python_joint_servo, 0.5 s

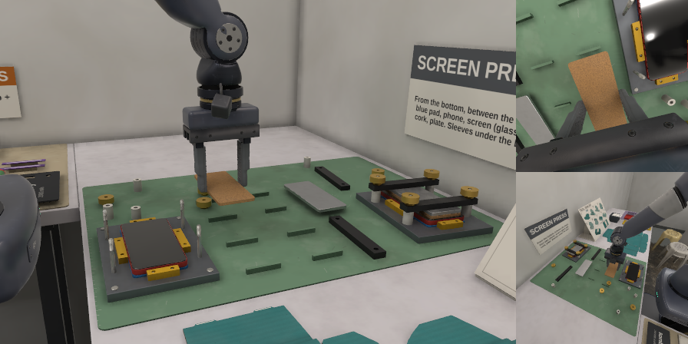R joints -5 36 102 0 42 95, 453 33 77, 1 0 -100, -100 0 -1, 57. Torso joints 523. Base. Camera 236 -635 320, 37 88 -31, 92 -38 1
arm.servo_j([-0.084, 0.624, 1.782, -0.004, 0.725, 1.658])
arm.gripper.move(0.057)
torso.move(0.523)
base.move(0.000, 0.000, 0.000)

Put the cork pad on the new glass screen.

arm.servo_j([0.090, 0.417, 2.136, -0.010, 0.586, 1.499])
arm.gripper.move(0.053)
